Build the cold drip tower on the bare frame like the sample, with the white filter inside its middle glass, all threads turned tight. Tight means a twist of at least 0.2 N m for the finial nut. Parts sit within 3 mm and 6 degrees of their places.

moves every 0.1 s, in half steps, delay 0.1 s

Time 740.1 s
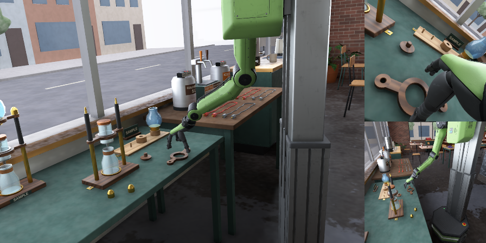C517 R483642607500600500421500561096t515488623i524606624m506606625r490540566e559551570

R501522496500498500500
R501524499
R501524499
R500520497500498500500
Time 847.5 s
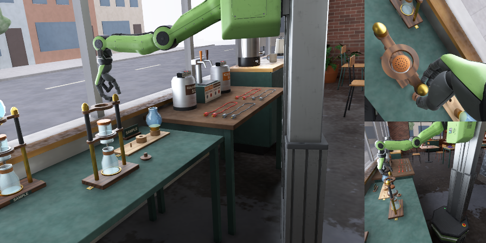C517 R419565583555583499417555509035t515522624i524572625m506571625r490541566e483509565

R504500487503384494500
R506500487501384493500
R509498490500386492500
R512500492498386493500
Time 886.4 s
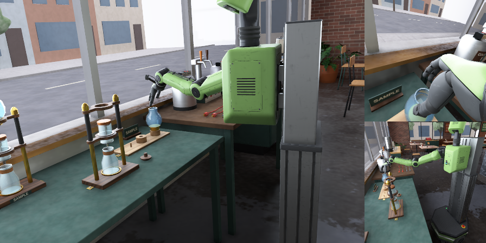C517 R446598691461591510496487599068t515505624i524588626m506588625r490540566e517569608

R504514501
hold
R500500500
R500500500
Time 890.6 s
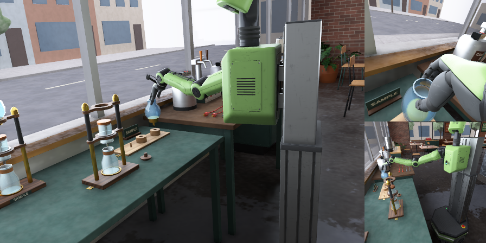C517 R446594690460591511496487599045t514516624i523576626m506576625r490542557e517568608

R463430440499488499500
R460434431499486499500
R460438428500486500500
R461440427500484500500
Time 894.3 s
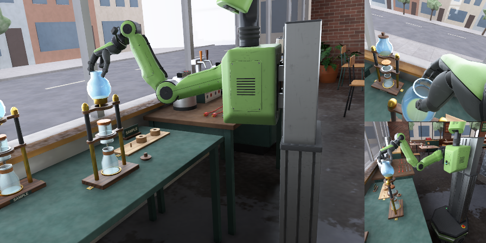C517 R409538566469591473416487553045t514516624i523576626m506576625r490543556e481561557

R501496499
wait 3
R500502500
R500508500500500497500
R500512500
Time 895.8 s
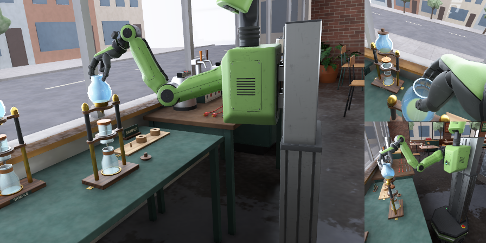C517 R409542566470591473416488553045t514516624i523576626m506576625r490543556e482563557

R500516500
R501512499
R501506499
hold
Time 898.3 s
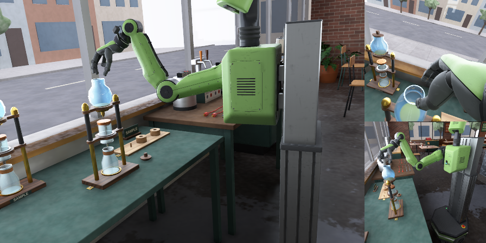C517 R412537572469592477418487556038t515519625i523573626m506572626r490540566e482561561

R543558569510510495500t500507499i500495499m500496499r500500499
R540570557508508494500t500502500i500500499m499500500r500500501
R536580549510506492500i500501500m500501501
R536586543508506494500r500500501
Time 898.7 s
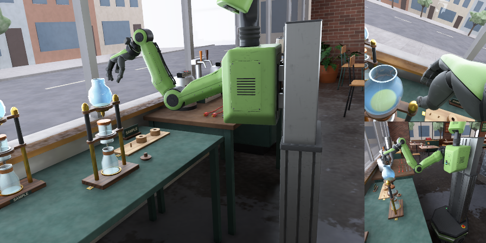C517 R422549587471594486422485561031t515523624i523569625m506569625r490540565e488572569

R533590538507506493500m500501500
R528592531507504493500
R527596527505504494500
R525598523505504494500
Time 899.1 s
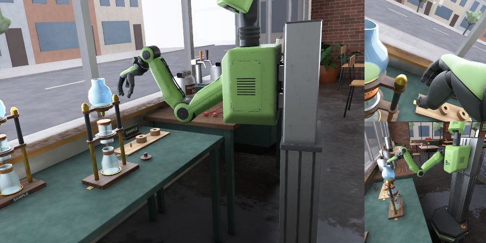C517 R429569595475597492424485563034t515522624i523571626m506571625r490540566e499587572

R525598520504504496500
R525598520504504496500
R525598520504504496500
R524598519504502496500
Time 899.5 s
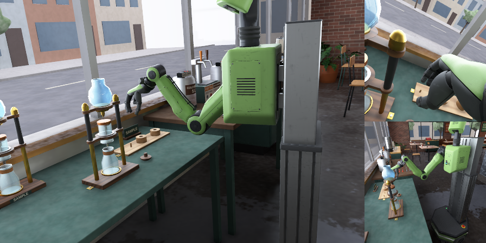C517 R436593601479598497425486565034t515522624i523571626m506571625r490540566e515604571

R521598519504502496500
R521598519504502496500
R518596516
R515592513503500500500
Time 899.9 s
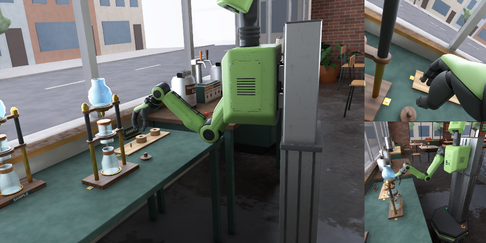C517 R440612604482598499426487566034t515522624i523571626m506571625r490540566e525610570

R512582511503498500500
R507568507
R503552503
R501536501
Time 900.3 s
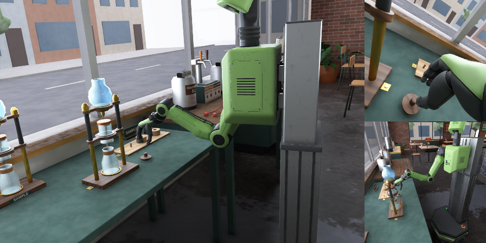C517 R443632607483598501425486565034t515522624i523571626m506571625r490540566e535615568

R500522500
R500508500
hold
hold
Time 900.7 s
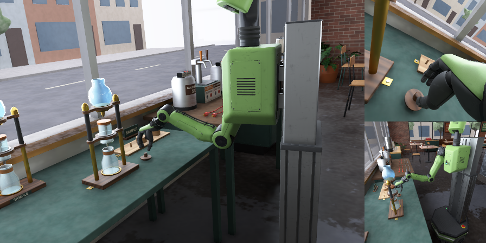C517 R443636607482598501425486565034t515522624i523571626m506571625r490540566e536616567

hold
R500500500
hold
R499502501
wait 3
R500508500501498499500
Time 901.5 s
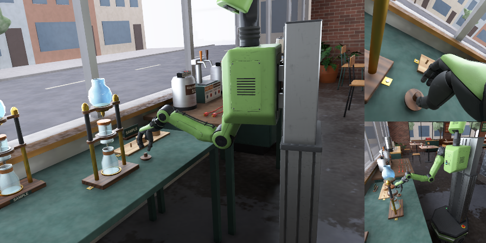C517 R442636607482598501425486565034t515522624i523571626m506571625r490540566e536615567

R499518499
R499528499500498500500
R500532500
R500528500500498500500
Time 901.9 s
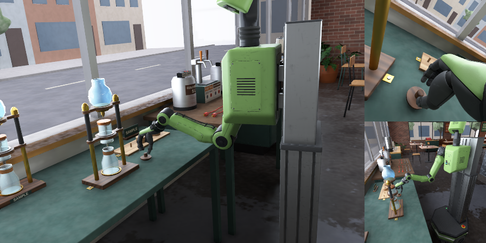C517 R442642607483599501424486564034t515522624i523571626m506571625r490540566e536616566

R500520500
hold
R500502500
hold
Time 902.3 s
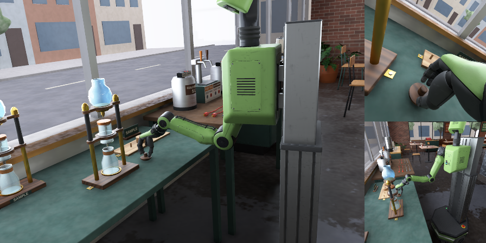C517 R442644607483599501424486563034t515522624i523571626m506571625r490540566e537616566

Rt500506500i500495500m500495500
hold
Ri500494500m500495500
Rt500505500i500494500m500495500
Rt500504500i500494500m500495500
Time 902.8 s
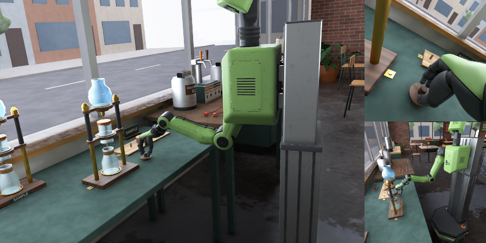C517 R442644607483599501424486563023t515528625i523565626m506566625r490540566e537616566

Rt500504500i500494500m500495500
Rt500505500i500494500m500495500
Rt500505500i500494500m500495500
Rt500500499i500499500m500495500
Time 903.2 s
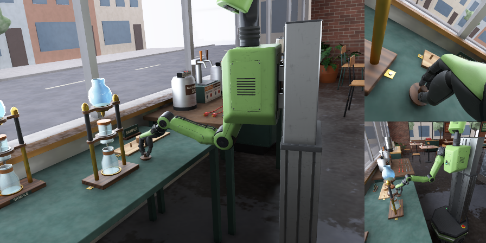C517 R442644607483599501424486563012t515532625i524559626m506559626r490540566e537616566

Rt500503499i500497499m500499499
Rt501508498i499495498m500498498r500500499
Rt501513497i499493498m500497498r500500497
Rt501511497i499495498
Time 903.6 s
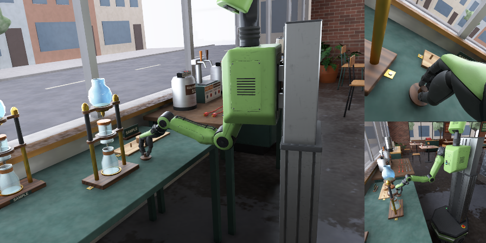C517 R442644607483599501424486563011t515533625i524558626m506559625r490540566e537616566

Ri499494498r500500497
Rr500500497
Rm500496498r500500497
Rr500500497
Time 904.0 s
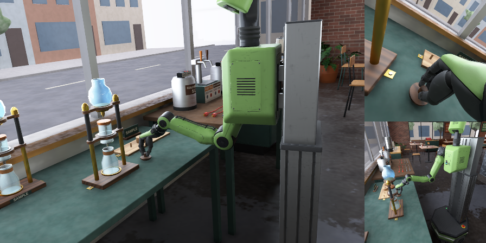C517 R442644607483599501424486563010t515534624i524558626m506559625r490540561e537616566

R500492500r500500497
R500480500t501510497
R500464500r500501498
R499450499500502500500
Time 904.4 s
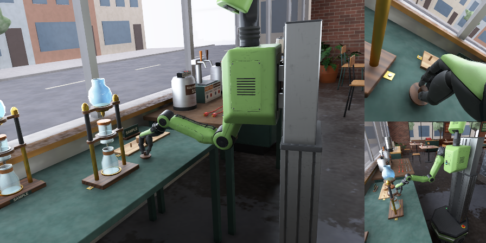C517 R442642607483599501424486564010t515534624i524558626m506559625r490540558e537616566

R494438497
R487424494500500500500r500501499
R480414493500498500500
R473408491500496500500
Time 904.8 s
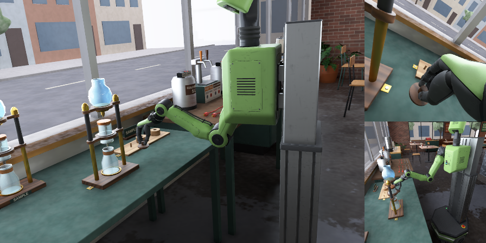C517 R440624606483598501424486564010t515534624i524558626m506559625r490542557e529613569

R467406492500496500500i498493498r500501499
R463406493499494499500
R460408494500494500500
R460408494500494500500
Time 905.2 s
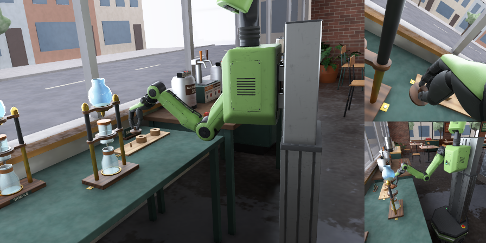C517 R433606605483599500422486561010t515533624i524558626m506559625r490543556e519606571

R462406495500494500500
R463406496501492501500t502511497
R464408495501492501500
R466406493501492501500
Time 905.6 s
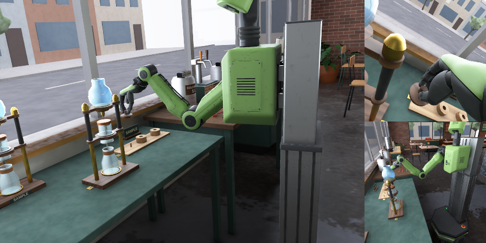C517 R424583604483598500418486556010t515533624i524558626m506559625r490543556e502590573

R467404492501492501500m500496498
R470406489500492500500t502512496
R472406483500492500500
R476406479501492501500i499492497
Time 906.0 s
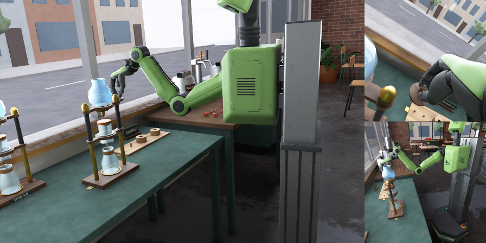C517 R417562601483598499415485551010t515534624i524558626m506559625r490543556e491574574

R477406471501490501500m500495498
R478408464501490501500
R481412456500488500500
R483418444500488500500
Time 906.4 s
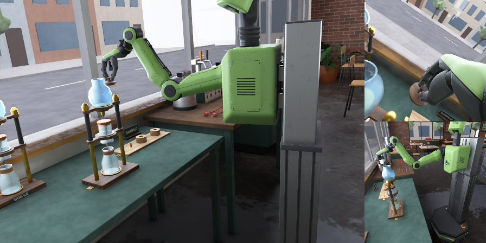C517 R412542594482598498411485544009t515533624i525557626m507558625r490543556e484557571

R485428433499486501500
R488440421499484501500
R490456416499484499500
R492474417499484499500
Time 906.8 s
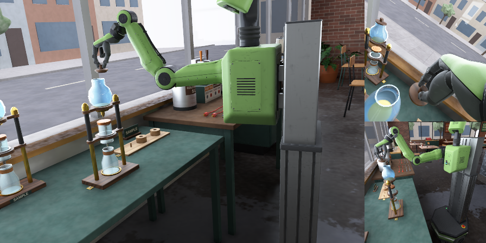C517 R409529578483598496407485534009t515533624i525557626m507558625r490543556e480546564

R495494428499486499500
R497512446499488499500
R500524467500492500500
R501528484500494500500
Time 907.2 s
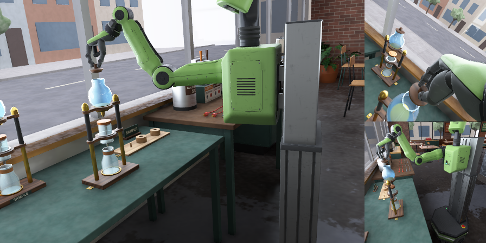C517 R408530566484599494404486526009t515533624i525557626m507558625r490543556e478546558

R501522496
hold
hold
Rt503513497m499496499
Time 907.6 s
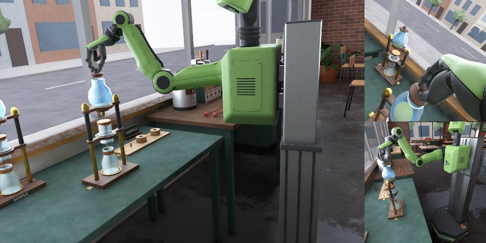C517 R409533565484599494404486524009t515533624i525557626m507558625r490543556e479550556

hold
R499502501499502499500
R499504501497502494500
R500508503498502493500
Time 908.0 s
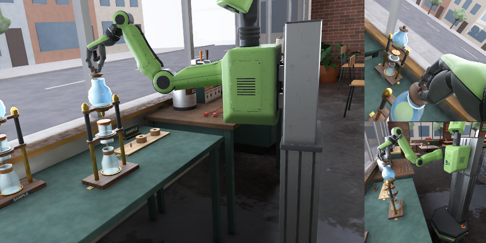C517 R408533565485599493404487525009t516534625i525557626m506558625r490543556e479550556

R501514501
R501518501
R500518500500498500500
R500512500
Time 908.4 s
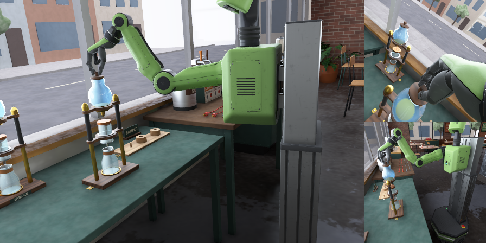C517 R409537566488599492404490525009t516534625i525557626m506558625r490543556e479552557

hold
hold
hold
Rt501506498i498496498m500498499
Rt500501500i500499500m500499500
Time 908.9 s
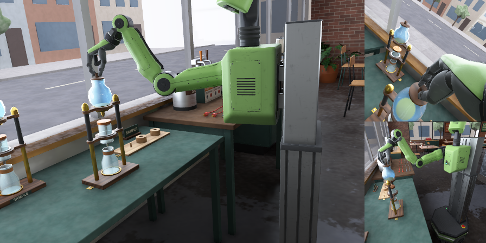C517 R409538566488599492404490524009t516534625i525558626m506558625r490543556e479552557

Rt500498500i500501500m500502500
Rt500497500i500503500m500503500
Rt500497500i500504500m500504500
Rt500493500i500509500m500508500r500499502
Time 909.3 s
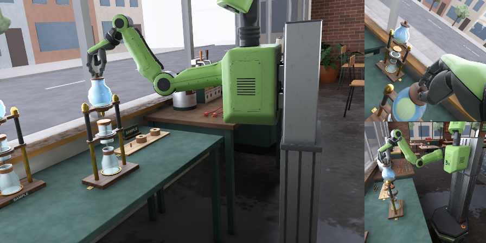C517 R409538566488599492404490525014t516531625i525560626m506560625r490543556e479552557

Rt500495500i499507500m500506500r500499505
Rt500497499i499504499r500497506
Rt500500499r500498506
Rr500499505
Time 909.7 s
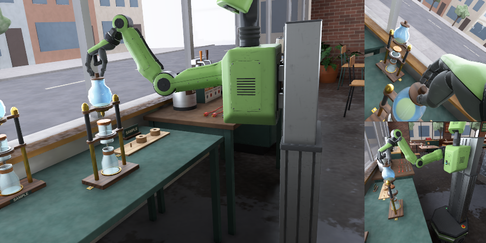C517 R409538566488599492404490525026t515526625i524567626m506567625r490541560e479552557

R500494500
R500482500
R501470501500502500500
R503462508499504501500r500500501
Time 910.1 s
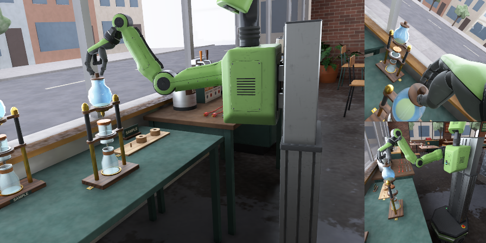C517 R409535566488599493404490525026t516527624i524567625m506567625r490540565e478549557

R510466528500508506500
R521482554502512510500
R531498573504516514500
R537506582505518515500
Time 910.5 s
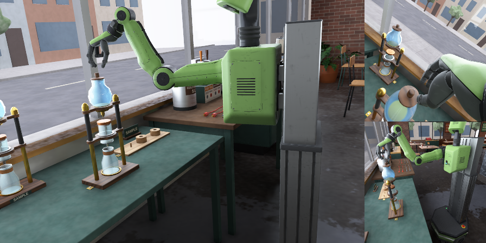C517 R411530572483598494406486531026t516527624i524567625m506567625r490540566e479548561

R539506579507518517500
R539504570506518514500
R534502561506516511500
R529500551506512508500
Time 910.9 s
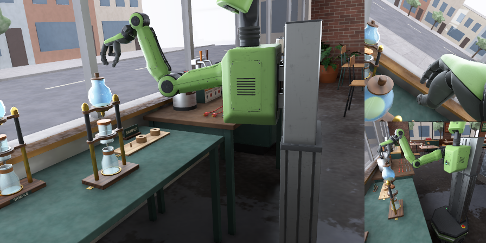C517 R419531589471596501413474542026t516527624i524567625m506567625r490540566e483557570

R522500539506510505500
R516500528504508504500
R509502517
R505502507501502501500
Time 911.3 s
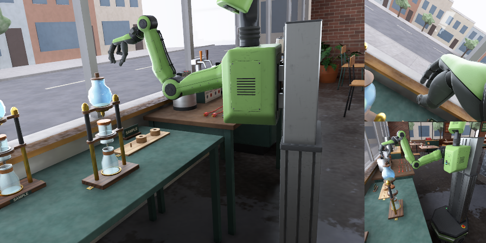C517 R424531598467594507418467547026t516527624i524567625m506567625r490540566e487561576

hold
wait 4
R500498497
hold
hold
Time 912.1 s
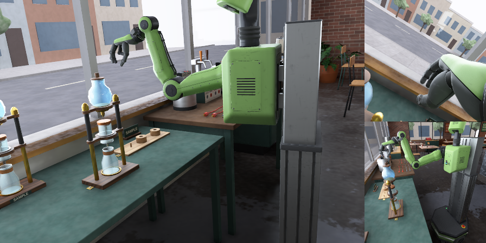C517 R425531598466594508419466548026t516527624i524567625m506567625r490540566e487561576

hold
hold
hold
hold
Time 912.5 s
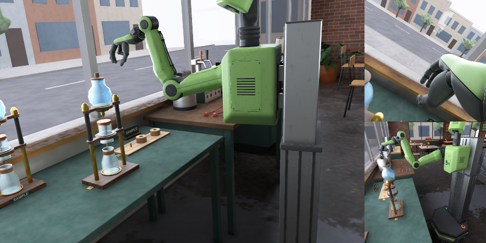C517 R425531598466594508419466548026t516527624i524567625m506567625r490540566e487561576

hold
hold
hold
hold
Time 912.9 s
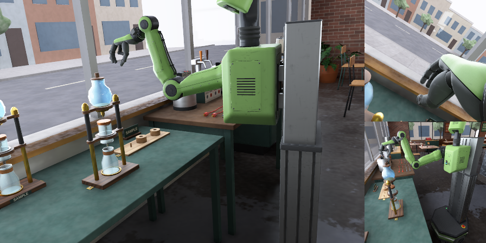C517 R425531598466594508419466548026t516527624i524567625m506567625r490540566e487561576

done
